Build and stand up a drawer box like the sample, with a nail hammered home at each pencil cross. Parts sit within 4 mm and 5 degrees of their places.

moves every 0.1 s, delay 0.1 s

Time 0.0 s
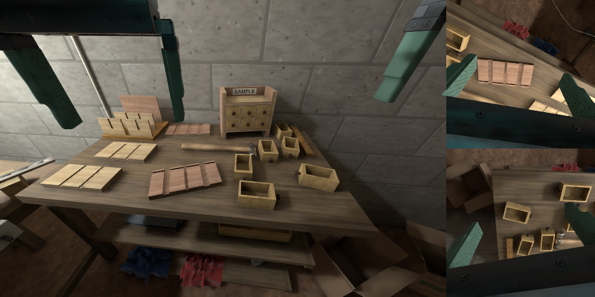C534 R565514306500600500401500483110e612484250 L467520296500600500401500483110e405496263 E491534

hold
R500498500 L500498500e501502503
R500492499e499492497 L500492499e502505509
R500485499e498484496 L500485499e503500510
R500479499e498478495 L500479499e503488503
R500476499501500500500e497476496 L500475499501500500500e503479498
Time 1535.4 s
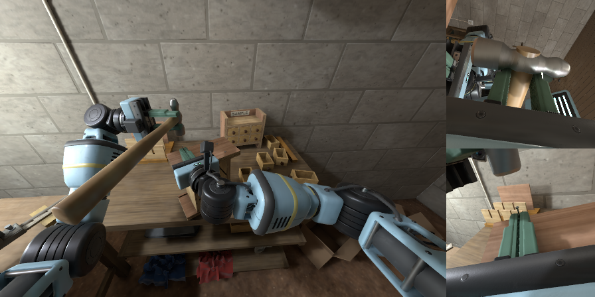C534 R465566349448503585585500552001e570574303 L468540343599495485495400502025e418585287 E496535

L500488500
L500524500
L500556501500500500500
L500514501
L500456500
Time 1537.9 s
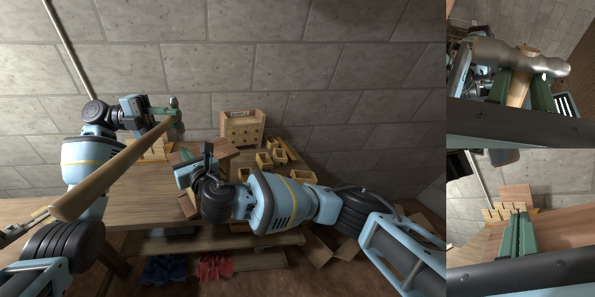C534 R465566349448503585585500552001e570575303 L468552343599496486496400503025e418591284 E496534

L500471499
L502465500
L501481500
hold
L499498500
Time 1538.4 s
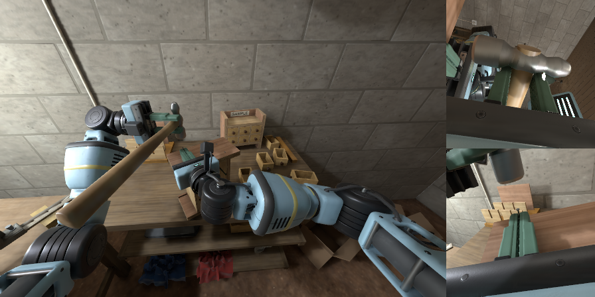C534 R465566349448503585585500552001e570575303 L468543343599497485497400503025e418586286 E496535

hold
R500500500500500500500
hold
hold
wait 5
R500500500500500500512
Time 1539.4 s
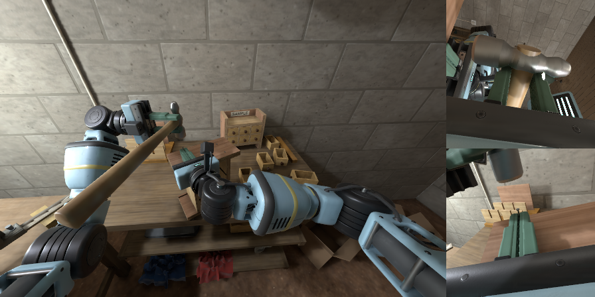C534 R465566349448503585585500552001e570575302 L468543342599497485497400503025e418586286 E496535

hold
hold
hold
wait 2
R505499493499500500500
R511497489499500499500
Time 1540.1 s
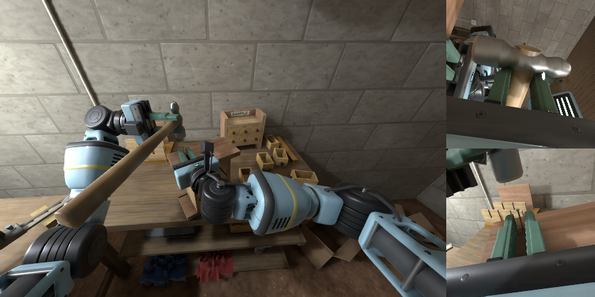C534 R466566348448504585585501552013e571575302 L468543342599496485497400503025e418586286 E496535

R524498496497501498500
R534499505495501497500
R536501509495501497500
R532501510496500498500
R522504507497500498500
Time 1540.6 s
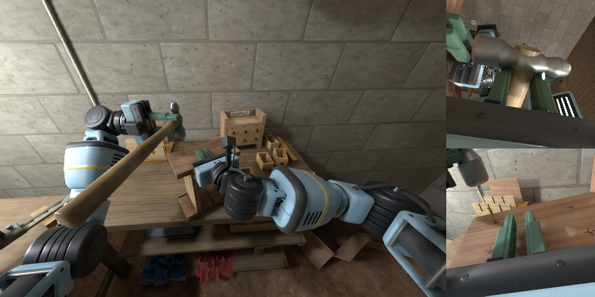C534 R481566349449512585586501551013e586571300 L468543342599497485497400503025e418586286 E496535

R513506504
R505507501499500499500
R501506500
R500506500
R500508500
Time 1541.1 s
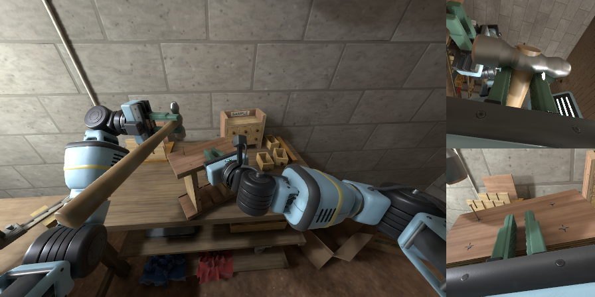C534 R485568351449513585586500551013e589571299 L468543342599497485497400502025e418586286 E496535

R501510501
R500511501
hold
hold
hold
R501513500
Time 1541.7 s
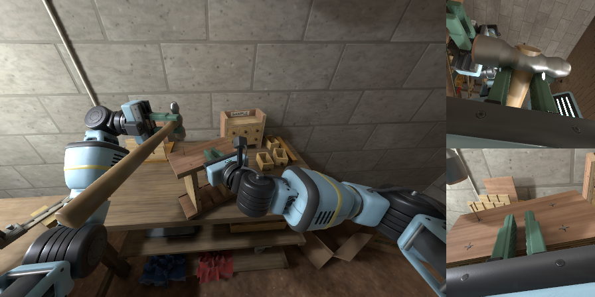C534 R485568351449511585586500551013e589572299 L468543342599497485497400503025e418586286 E496535

R501515500
R500515501
hold
hold
hold
L501499502497497502500
